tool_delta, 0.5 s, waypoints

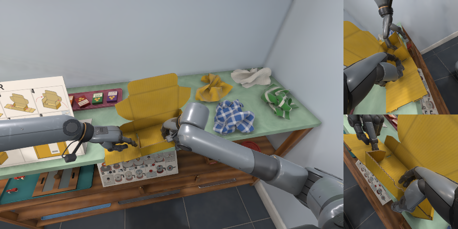R 1 552 368, 2 99 -13, -55 12 83, 60, tips 17 9 124, 27 85 125, 6 84 124, -16 86 121. L -206 555 336, 11 99 6, -91 12 -40, 0, tips 35 -77 94, 29 -110 121, 6 -40 65, -13 -38 59. Base. Camera 1396, 0 73 68, 100 0 0

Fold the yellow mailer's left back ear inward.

R500500508503501500507t500500500i500499500m500514502r500500500 L492523491495493480500t500500500i500500500m500500500r500500500 B500500500
